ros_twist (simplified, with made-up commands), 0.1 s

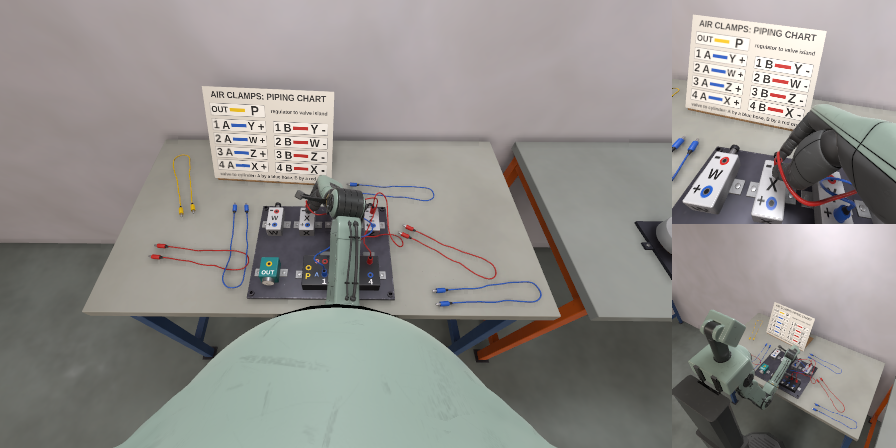R 661 79 84, 10 47 -88, 98 -18 1, 1, tips 19 40 149, 22 66 151, 8 54 76, -13 52 67. Base. Head 0 56. Camera 100 0 810, 56 0 -83, 0 -100 0

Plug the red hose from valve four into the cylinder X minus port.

twist: {linear: {x: 0.005, y: -0.003, z: 0.023}, angular: {x: 0.00, y: 0.00, z: 0.00}}
gripper: {position: 0.000}
thumb: {thumb_x: 0.000, thumb_y: 0.000, thumb_z: 0.000}
index: {index_x: 0.000, index_y: 0.000, index_z: 0.000}
middle: {middle_x: 0.000, middle_y: 0.000, middle_z: 0.000}
ring: {ring_x: 0.000, ring_y: 0.000, ring_z: 0.000}
cmd_vel: {linear: {x: 0.000, y: 0.000}, angular: {z: 0.00}}
head: {pan: 0.00, tilt: 0.00}
